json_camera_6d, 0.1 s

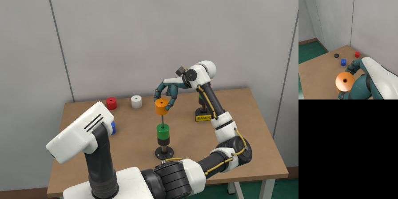R 54 13 1468, -40 87 28, -59 -48 65, 48, tips 16 13 125, 24 77 126, 6 76 125, -10 42 59, -22 40 53. Base. Camera 2021, -6 -79 -61
{"arm": {"position": [0.054, 0.013, 1.468], "rotation": [-0.704, -0.094, -0.704, -0.587, -0.480, 0.652], "gripper": 0.048, "thumb": [0.016, 0.013, 0.125], "index": [0.024, 0.077, 0.126], "middle": [0.006, 0.076, 0.125], "ring": [-0.010, 0.042, 0.059], "little": [-0.022, 0.040, 0.053]}, "base": [0.000, 0.000, 0.000]}

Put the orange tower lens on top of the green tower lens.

{"arm": {"position": [0.056, 0.031, 1.482], "rotation": [-0.704, -0.094, -0.704, -0.586, -0.481, 0.652], "gripper": 0.033, "thumb": [0.016, 0.019, 0.124], "index": [0.023, 0.074, 0.126], "middle": [0.006, 0.073, 0.125], "ring": [-0.010, 0.042, 0.060], "little": [-0.021, 0.040, 0.054]}, "base": [0.000, 0.000, 0.001]}
